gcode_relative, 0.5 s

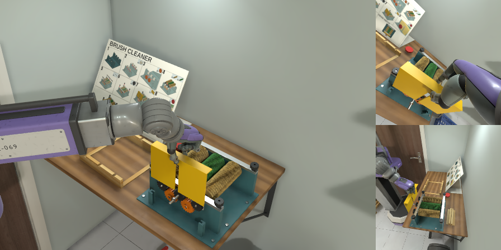R 520 -365 254, 2 -1 -100, 100 0 2, 6, tips 15 28 122, 15 65 123, 7 33 70, -8 29 65, -17 31 57. Base. Camera -140 -852 955, 66 47 -59, 61 -79 5

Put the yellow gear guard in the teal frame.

G91 G1 X1.7 Y2.5 Z-33.4 A0.3 B-1.6 C-0.5 S0.0
